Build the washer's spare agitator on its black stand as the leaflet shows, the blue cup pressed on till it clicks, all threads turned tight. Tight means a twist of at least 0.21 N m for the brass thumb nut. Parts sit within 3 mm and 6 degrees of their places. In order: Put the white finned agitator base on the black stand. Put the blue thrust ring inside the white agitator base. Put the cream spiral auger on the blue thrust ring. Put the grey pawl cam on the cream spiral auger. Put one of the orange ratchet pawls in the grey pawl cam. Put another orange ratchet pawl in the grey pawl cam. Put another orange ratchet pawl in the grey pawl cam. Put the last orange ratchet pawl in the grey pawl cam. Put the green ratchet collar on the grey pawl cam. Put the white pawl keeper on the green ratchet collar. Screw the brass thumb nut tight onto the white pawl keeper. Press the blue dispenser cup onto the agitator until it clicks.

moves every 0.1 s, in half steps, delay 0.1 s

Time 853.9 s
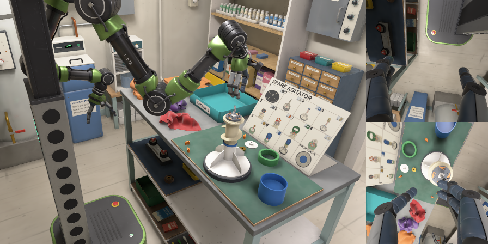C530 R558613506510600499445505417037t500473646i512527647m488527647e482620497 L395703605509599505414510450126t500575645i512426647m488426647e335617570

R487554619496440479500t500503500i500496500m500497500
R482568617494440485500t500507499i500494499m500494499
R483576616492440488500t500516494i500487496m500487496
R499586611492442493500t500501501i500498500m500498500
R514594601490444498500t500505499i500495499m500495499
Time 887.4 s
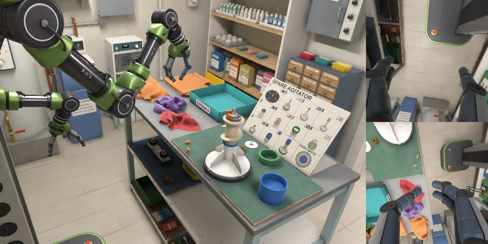C530 R498612532494600497412493454021t500481645i512518647m488519647e447612473 L372703530509599505414510450126t500575645i512426647m488426647e312617495

hold
R510542497
R516584501
R522618504
R527630504
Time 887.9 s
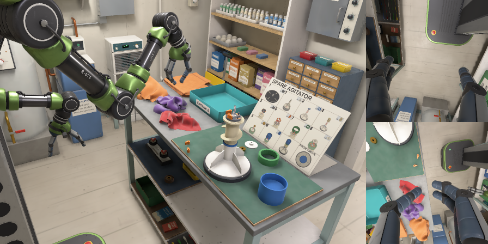C530 R499618532494600497412493454021t500481645i512518647m488519647e447614471 L373703530509599505414510450126t500575645i512426647m488426647e312617495

R529634503
R530636502
R530634502
R529634503
R528634506
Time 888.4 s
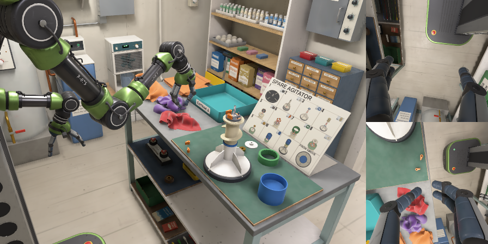C530 R506647534493600496412492454021t500481645i512518647m488519647e443619464 L373703530509599505414510450126t500575645i512426647m488426647e312617495

R529634503
R529634503
R529630503
R524614503
R519592502
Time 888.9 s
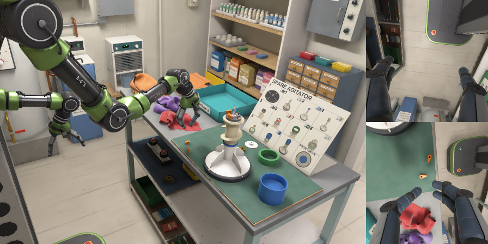C530 R512671535493600496412492454021t500481645i512518647m488519647e444619463 L373703530509599505414510450126t500575645i512426647m488426647e312617495

R512556501
hold
R502508499502500499500
R499502498
hold
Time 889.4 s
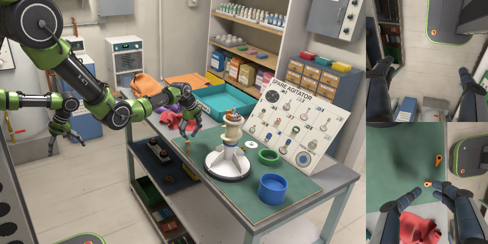C530 R514684535494600497412493454021t500481645i512518647m488519647e446618464 L373703530509599505414510450126t500575645i512426647m488426647e312617495

hold
hold
R499516498500492500500
R500532500500488500500
R500542500500488500500
R500540500
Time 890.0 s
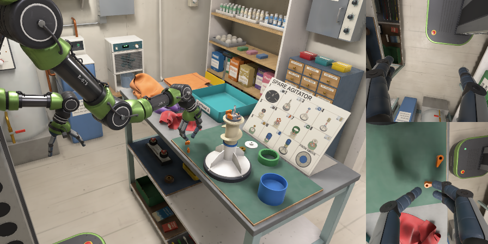C530 R514687536494600496413493450021t500481645i512518647m488519647e446617464 L373703530509599505414510450126t500575645i512426647m488426647e312617495

R499528498
hold
R499504498
Rt500504500i500496500m500495500
Rt500505500i500495500
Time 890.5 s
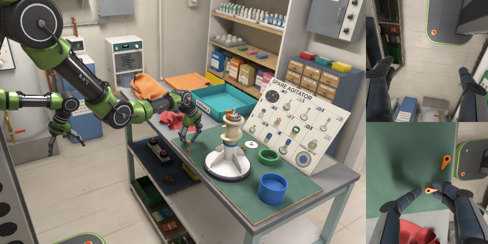C530 R514691536494600496415493449021t500481645i512518647m488519647e447617465 L373703530509599505414510450126t500575645i512426647m488426647e312617495

Ri500495500m500495500
Rt500505500i500495500m500494500
Rt500505500i500495500m500494500
Rt500505500i500495500m500494500
Rt500505500i500495500m500494500
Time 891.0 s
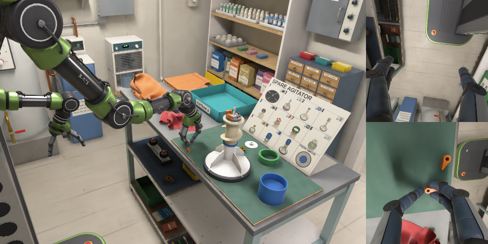C530 R514691536494600496415493449008t500487646i512512647m488511647e447617465 L373703530509599505414510450126t500575645i512426647m488426647e312617495

Rt500501500i500494500m500494500
Rt500502499i500498499m500498499
Rt500505498i500497498m500497498
hold
Rt500506498i500497499m500497499
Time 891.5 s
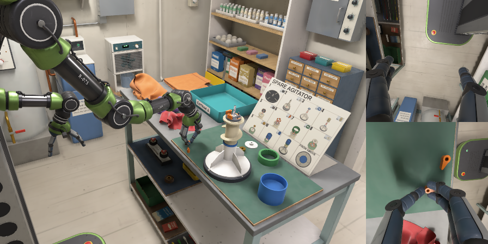C530 R514691536494600496415493449002t500489646i512508647m488507647e447617465 L373703530509599505414510450126t500575645i512426647m488426647e312617495

Ri500496499m500497499
hold
hold
R504470494500506500500
R511440490498514501500
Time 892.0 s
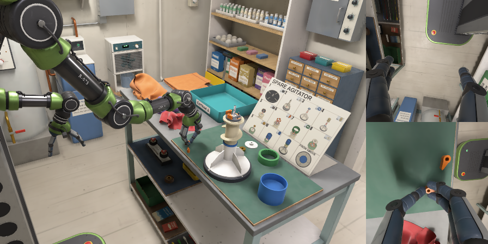C530 R514691535494600496415493449001t500490645i512509647m488507647e447617465 L373703530509599505414510450126t500575645i512426647m488426647e312617495

R526408480496530505500
R538392469492546506500
R546384463490560507500
R551382460489564505500
R553386459489566505500
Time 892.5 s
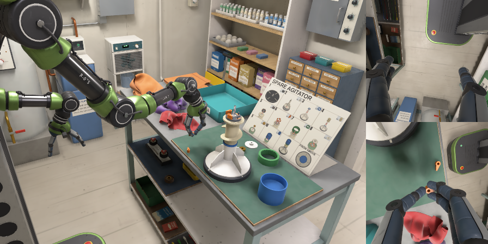C530 R520675532490599495406489469001t500490645i512509647m488507647e450615465 L373703530509599505414510450126t500575645i512426647m488426647e312617495

R551388460491564505500
R550390461492564502500
R549392459492562502500
R551396460493562499500
R558400459495562498500
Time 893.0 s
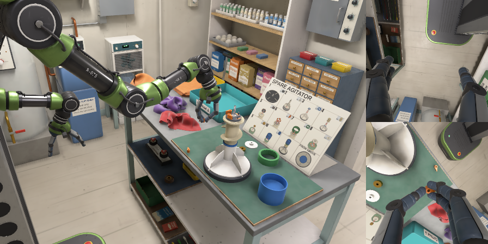C530 R530653524485599495402486513001t500490645i512509647m488507647e459608470 L373703530509599505414510450126t500575645i512426647m488426647e312617495

R570408457497562495500
R584416453498564492500
R589426441500564491500
R589432427502566490500
R582438415503566489500
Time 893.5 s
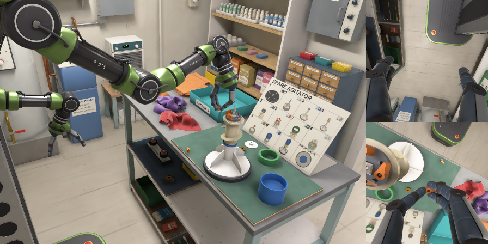C530 R547634514488599501419490558001t500490645i512509647m488507647e473594472 L373703530509599505414510450126t500575645i512426647m488426647e312617495

R575444410503566489500
R554464416502556490500
R530486431501542493500
R513500455500526496500
hold
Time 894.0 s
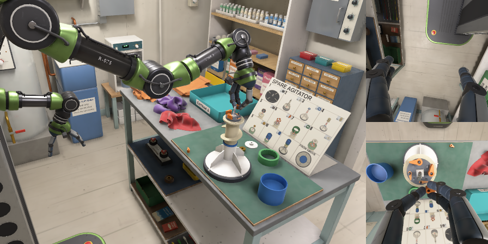C530 R559626498496600506447493585001t500490645i512509647m488507647e480590466 L373703530509599505414510450126t500575645i512426647m488426647e312617495

R500500491
hold
hold
hold
R496500497500496500500
R494500496500492500500
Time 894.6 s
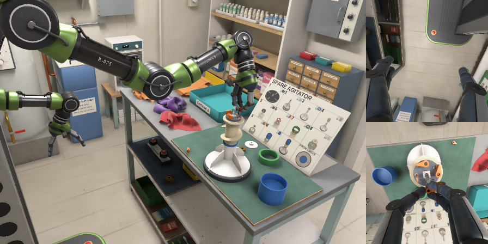C530 R560627497497600506450493587001t500490645i512509647m488507647e480590466 L373703530509599505414510450126t500575645i512426647m488426647e312617495

R494504496
R494506496500494500500
R496510497
R496512497
hold
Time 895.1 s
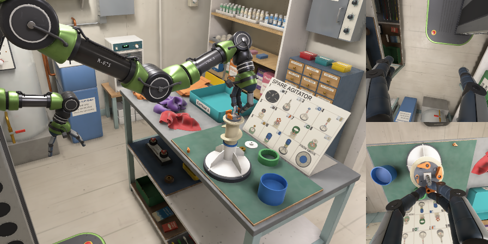C530 R559628496496600506447493584001t500490645i512509647m488507647e479592465 L373703530509599505414510450126t500575645i512426647m488426647e312617495

hold
hold
hold
R497504499t500507497i500494497m500494497
R497508499t500511495i500491496m500491496
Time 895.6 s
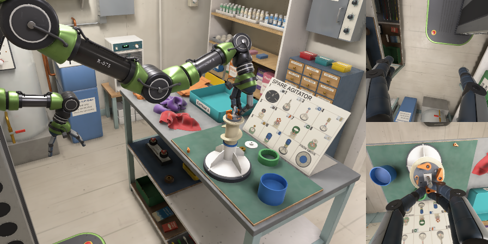C530 R559629496496600506447493584001t500490645i512509647m488507647e479592465 L373703530509599505414510450126t500575645i512426647m488426647e312617495

Rt500507496i500494497m500495497
Rt500499499i500502499m500502499
Rt500493501i500507501m500507500
Rt500493502i500508501m500508501
Rt500493501i500508501m500508501
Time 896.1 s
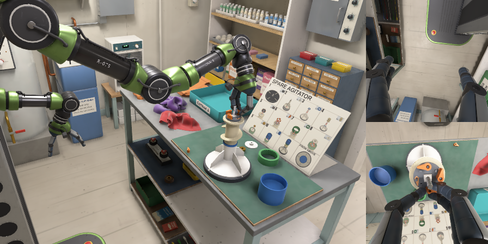C530 R559630496496600506447493584004t500489644i512509646m488510646e479593465 L373703530509599505414510450126t500575645i512426647m488426647e312617495

Rt500497501i500507501m500506501
R498496501t500499500i500506501m500505501
R498494501i500504501m500502500
R500488500m500499500
R500480500m500498500
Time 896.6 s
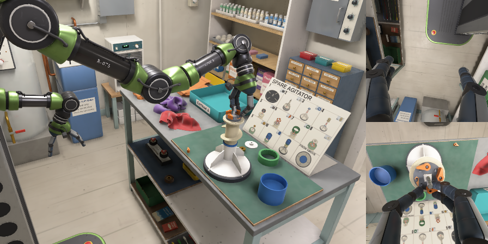C530 R559630496496600506447493584016t500484646i512516647m488517647e479592465 L373703530509599505414510450126t500575645i512426647m488426647e312617495

R500474500i500501501
R499468503504502498500t500496500i500502500m500503500
R497464524519516493500i500501500
R493466548535534484500
R485484575553554480500
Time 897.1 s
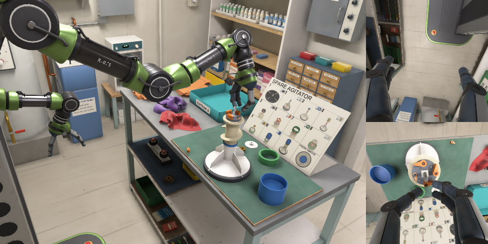C530 R559624500501599514453488587021t500481646i512519647m488518647e479592465 L373703530509599505414510450126t500575645i512426647m488426647e312617495

R476506593563570479500
R472518602568578483500
R469520601567580490500
R468520591562578498500
R465526576554574504500
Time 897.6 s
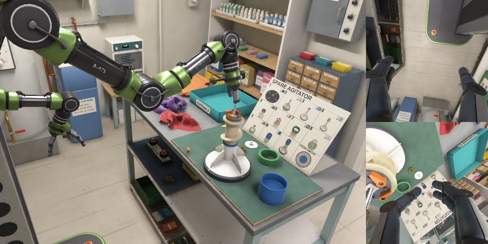C530 R555626520528584548496451587022t500480646i512519647m488519647e471601464 L373703530509599505414510450126t500575645i512426647m488426647e312617495

R459540551548570509500
R450556526541568515500
R443570502537566519500
R439578491533566521500
R437582487529566526500
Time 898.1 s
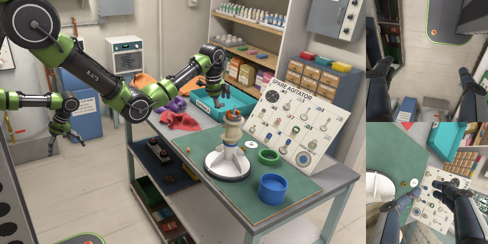C530 R547636527544573553535432565022t500480646i512519647m488519647e463609462 L373703530509599505414510450126t500575645i512426647m488426647e312617495

R435586486525568532500
R432590486520572539500
R429594485517578545500
R426600484509584552500
R424604483503586559500
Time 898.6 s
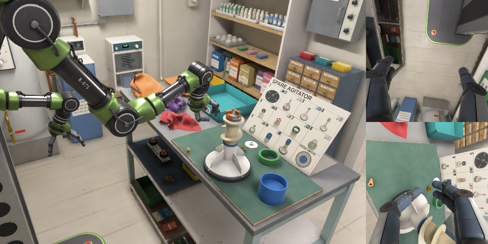C530 R532656524549579538578441521022t500480646i512519647m488519647e452619455 L373703530509599505414510450126t500575645i512426647m488426647e312617495

R426598484495582561500
R434590485490574559500
R444576488486564552500
R452564489485554546500
R460556492485548541500
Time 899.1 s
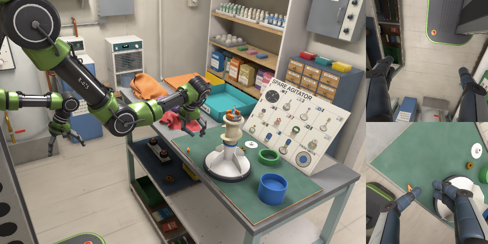C530 R519674521528595511594475478022t500480646i512519647m488519647e453618457 L373703530509599505414510450126t500575645i512426647m488426647e312617495

R464550491485542537500
R469542491487536531500
R474534493489528526500
R482522496493518517500
R489510497496510509500
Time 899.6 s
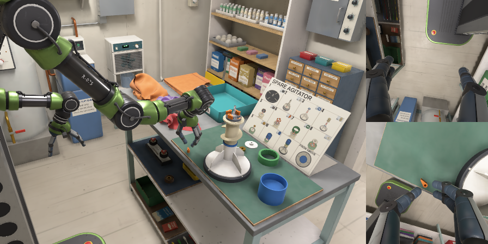C530 R513683519509600499590491458022t500480646i512519647m488519647e456615460 L373703530509599505414510450126t500575645i512426647m488426647e312617495

hold
hold
hold
hold
R497518499
R496536497500502500500
